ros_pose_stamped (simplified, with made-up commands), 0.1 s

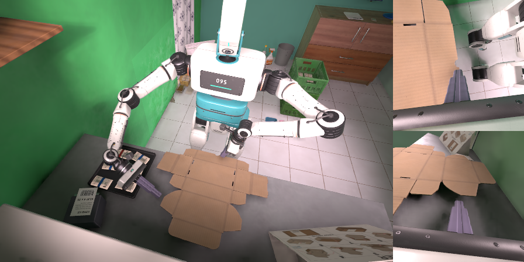R 613 -136 42, 17 88 -45, 98 -9 20, 0. L 286 82 1, -5 -27 -96, -100 -2 6, 0. Base. Camera 906 124 878, -63 -20 -75, -32 95 2
right_pose: {position: {x: 0.6128, y: -0.1362, z: 0.0420}, orientation: {x: -0.593, y: -0.609, z: -0.441, w: 0.287}}
right_gripper: {position: 0.0000}
left_pose: {position: {x: 0.2865, y: 0.0824, z: 0.0005}, orientation: {x: 0.711, y: -0.689, z: 0.078, w: 0.116}}
left_gripper: {position: 0.0000}
base: {forward: 0.0000, left: 0.0000, turn_left: 0.000}

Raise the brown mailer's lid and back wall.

right_pose: {position: {x: 0.6129, y: -0.0907, z: 0.0310}, orientation: {x: -0.593, y: -0.609, z: -0.441, w: 0.287}}
left_pose: {position: {x: 0.2871, y: 0.0826, z: 0.0002}, orientation: {x: 0.711, y: -0.689, z: 0.079, w: 0.117}}
left_gripper: {position: 0.0005}
